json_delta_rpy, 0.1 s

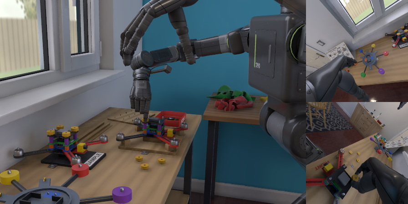R 443 -157 863, 0 0 -100, 4 100 0, 9, tips 17 30 125, 15 62 125, 6 45 63, -10 43 56, -22 42 51. L 450 386 1136, 0 0 -100, -100 0 0, 96, tips 15 12 123, 21 -106 124, 4 -106 125, -13 -107 122, -28 -104 102. Camera 509 978 1194, -8 -97 -23, -100 8 2

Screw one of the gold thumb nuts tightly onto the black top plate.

{"right": {"rotation": {"roll": 0.0, "pitch": 0.0, "yaw": -0.4}, "grip": 0.08, "thumb": {"thumb_x": -1.1, "thumb_y": -5.1, "thumb_z": 1.0}, "index": {"index_x": 0.0, "index_y": 5.1, "index_z": 1.0}}}
